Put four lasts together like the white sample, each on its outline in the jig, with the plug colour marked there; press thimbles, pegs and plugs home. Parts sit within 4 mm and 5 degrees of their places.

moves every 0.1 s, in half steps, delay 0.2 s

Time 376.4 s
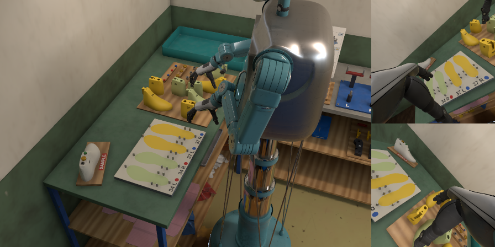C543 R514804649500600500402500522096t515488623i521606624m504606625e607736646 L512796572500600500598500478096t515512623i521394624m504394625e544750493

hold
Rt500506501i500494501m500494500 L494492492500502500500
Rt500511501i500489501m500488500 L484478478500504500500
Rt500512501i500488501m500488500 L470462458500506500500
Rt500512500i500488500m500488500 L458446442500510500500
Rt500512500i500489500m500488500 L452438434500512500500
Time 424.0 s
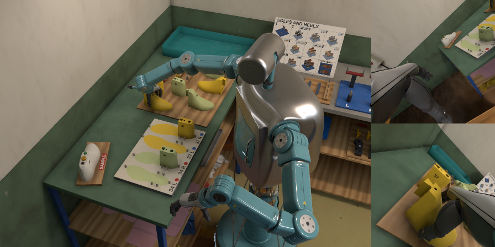C543 R446855683500600500550500587066t516505625i521584626m504587625e498774653 L497790446500600500596500471096t515512623i521394624m504394625e581775422

R500420500
R500400500
R500390500500498500500t500540493m501483497
R502394498500496498500e520448528
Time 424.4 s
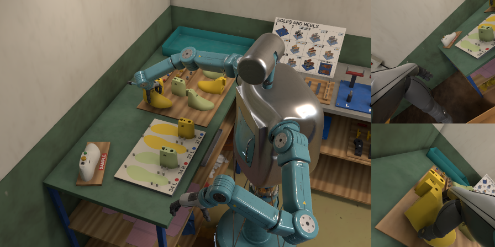C543 R446846683500600500550500587066t516505625i521584626m504587625e500769658 L497790446500600500596500471096t515512623i521394624m504394625e581775422

R502418492500484500500e522458528
R502446486500474500500e522472526
R502472484500466498500
R502490482500462498500
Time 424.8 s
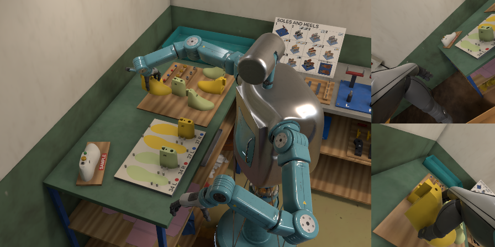C543 R446825682500600501545500589066t515505625i521584626m504587625e505758665 L497790446500600500596500471096t515512623i521394624m504394625e582775422

R502498482500462500500
R502500482498462500500
R502500482498462500500
R502498482500462500500
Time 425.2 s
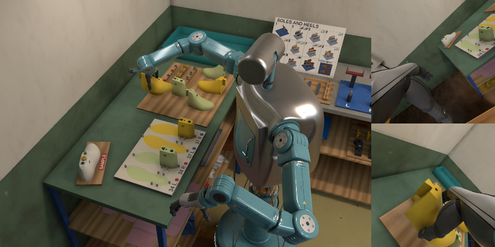C543 R446821679500600501523499597066t515505625i521584626m504587625e510756670 L497790446500600500596500471096t515512623i521394624m504394625e581775422

R504498482500462500500
R504498482498462500500
R502498482498462500500
R502498482500462500500
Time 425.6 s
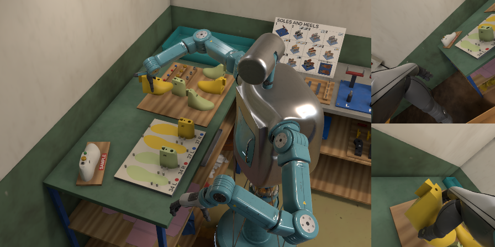C543 R447822675500600501495499600066t515505625i521584626m504587625e516756674 L497790446500600500596500471096t515512623i521394624m504394625e581775422

R502498482500462500500
R504498482500462500500
R504498482500462500500
R502498482500460500500
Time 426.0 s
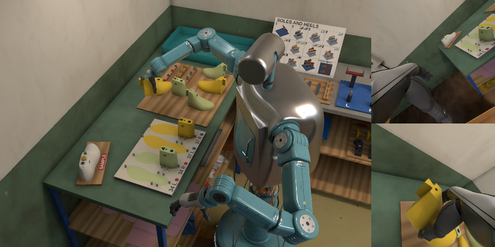C543 R447822671500600500464500593066t515505625i521584626m504587625e521757678 L497790446500600500596500471096t515512623i521394624m504394625e581775422

R502498482500460500500t500540493i500476496
R502498484500462500500
R504500482498462500500
R504500482498462500500
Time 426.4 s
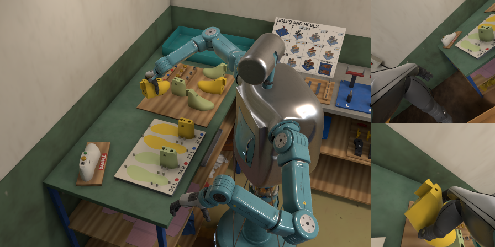C543 R448821667500600501441499581066t515505625i521584626m504587625e527757681 L497790446500600500596500471096t515512623i521394624m504394625e581775422

R504498482500462500500
R502496482500462500500
R502498482500462500500
R502498482500462500500
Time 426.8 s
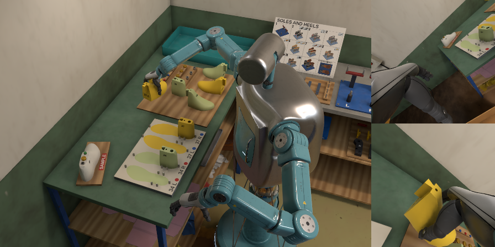C543 R448822663500600500419500558066t514505625i521583626m504587625e532757683 L497790446500600500596500471096t515512623i521394624m504394625e581775422

R502498482500462500500
R504498482500462500500
R506498480500462500500
R506498478500462500500
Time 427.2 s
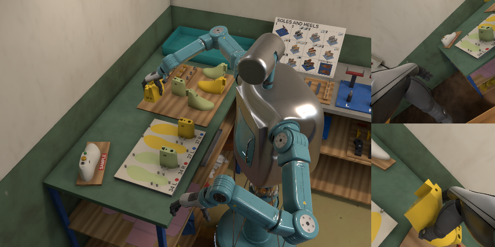C543 R449822660500600501407499536066t514505625i521583626m504587625e536758684 L497790446500600500596500471096t515512623i521394624m504394625e581775422

R508498478500462500500
R510498478500462500500t503540493
R510498478500462500500
R512498476498460500500
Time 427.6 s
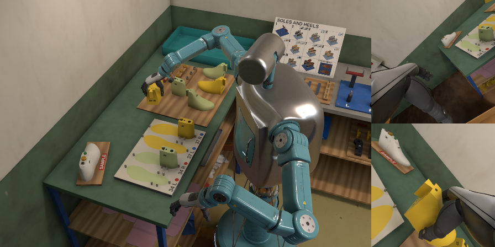C543 R450822655500600501400500505066t514505625i521583626m504587625e539758685 L497790446500600500596500471096t515512623i521394624m504394625e581775422

R512498474500460500500
R514498474500462500500
R516498472500462500500
R516498472500462500500
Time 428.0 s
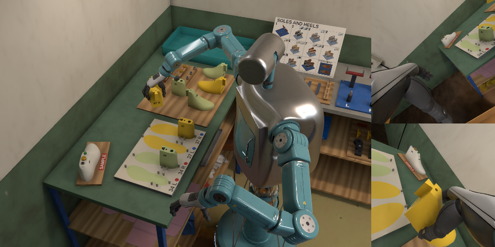C543 R453822650499600501403499476066t514505625i521583626m504587625e540757685 L497790446500600500596500471096t515512623i521394624m504394625e581775422

R518498470500462500500
R520498470500462500500
R522498468500460500500
R522498468500460500500
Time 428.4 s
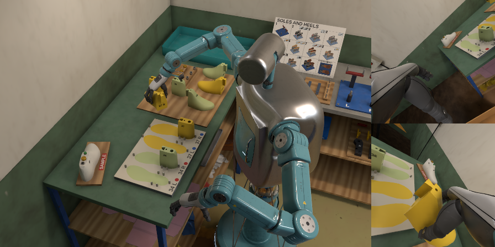C543 R455822645499600500412499453066t514505625i521583626m504587625e540757685 L497790446500600500596500471096t515512623i521394624m504394625e581775422

R522500468500462500500
R524500466500462500500
R524498466502460500500
R526500466502462500500
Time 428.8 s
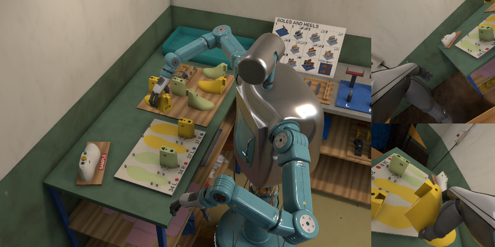C543 R461822637499600500431499428066t514505625i521583626m504587625e539757685 L497790446500600500596500471096t515512623i521394624m504394625e581775422

R526512466500464500500
R526530468500468500500
R522554476500478500500
R518570486500488500500
